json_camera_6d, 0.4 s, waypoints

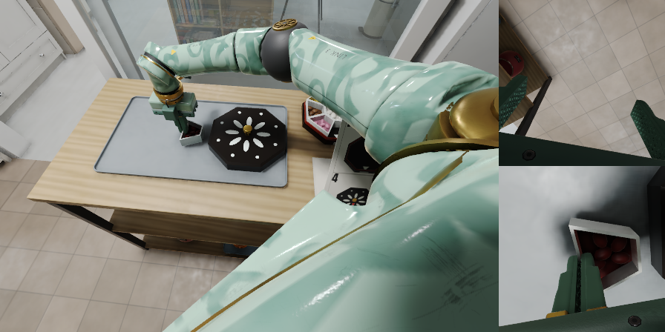R -200 -115 660, 0 53 85, 100 9 -5, 2. L -458 331 298, 0 53 85, -76 55 -34, 110. Base. Camera 548, 0 -53 -85
{"right": {"position": [-0.200, -0.115, 0.660], "rotation": [0.099, -0.842, 0.531, 0.995, 0.086, -0.049], "gripper": 0.002}, "left": {"position": [-0.458, 0.331, 0.298], "rotation": [0.650, 0.646, -0.401, -0.760, 0.552, -0.343], "gripper": 0.110}, "base": [0.000, 0.000, 0.000]}

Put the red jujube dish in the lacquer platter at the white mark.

{"right": {"position": [-0.196, -0.135, 0.627], "rotation": [0.089, -0.844, 0.529, 0.996, 0.074, -0.050], "gripper": 0.000}, "left": {"position": [-0.458, 0.331, 0.298], "rotation": [0.650, 0.646, -0.401, -0.760, 0.552, -0.343], "gripper": 0.110}, "base": [0.000, 0.000, 0.000]}
